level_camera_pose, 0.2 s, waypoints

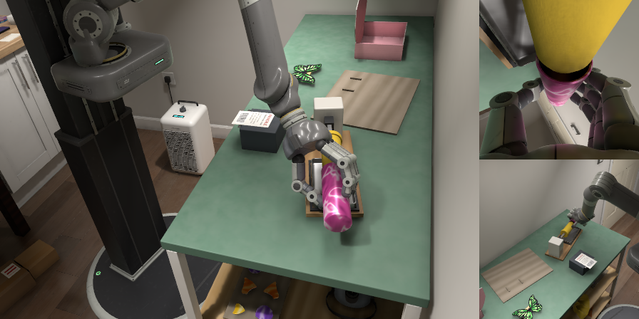R 144 656 713, 39 67 -63, 82 -57 -10, 52, tips 0 -37 176, 30 32 177, 0 38 178, -30 35 178. Base. Camera 750, -6 60 79, 99 10 0
R536664428539567437582443490052t500500500i500500500m500500500r500500500 B500500500

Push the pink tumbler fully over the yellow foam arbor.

R537664437539566436582443490037t500512497i500497500m500488498r500494499
